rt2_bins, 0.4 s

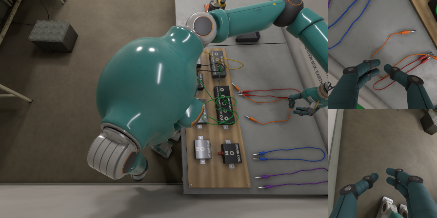R -129 -315 360, -67 8 -74, -38 82 43, 17, tips 0 -18 145, 12 16 146, -12 16 146. L 532 290 916, 0 1 -100, -98 21 0, 8, tips 0 12 143, 12 -12 145, -12 -14 145. Base. Camera 193 -199 1580, -22 29 -93, 86 50 -5

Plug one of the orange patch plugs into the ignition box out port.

0 128 128 128 128 128 128 221 128 128 128 128 128 128 128 128 128 109 113 124 127 128 224 223 128 128 128 128 128 128 128 128 128 128 128 128
